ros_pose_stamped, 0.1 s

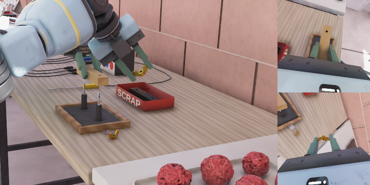R 554 -237 186, 60 29 -74, 78 -2 63, 36. L 458 -48 131, 24 -66 -71, -94 -34 0, 29. Base. Camera 387 -1215 415, 16 95 -28, 99 -16 4
right_pose: {position: {x: 0.5541, y: -0.2371, z: 0.1858}, orientation: {x: 0.633, y: 0.686, z: 0.334, w: 0.133}}
right_gripper: {position: 0.0364}
left_pose: {position: {x: 0.4576, y: -0.0481, z: 0.1313}, orientation: {x: 0.756, y: -0.533, z: 0.310, w: 0.219}}
left_gripper: {position: 0.0293}
base: {forward: 0.0000, left: 0.0000, turn_left: 0.000}

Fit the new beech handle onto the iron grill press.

right_pose: {position: {x: 0.5540, y: -0.2369, z: 0.1859}, orientation: {x: 0.633, y: 0.686, z: 0.334, w: 0.133}}
right_gripper: {position: 0.0269}
left_pose: {position: {x: 0.4564, y: -0.0493, z: 0.1203}, orientation: {x: 0.756, y: -0.534, z: 0.310, w: 0.219}}
left_gripper: {position: 0.0004}
base: {forward: 0.0001, left: 0.0000, turn_left: 0.000}
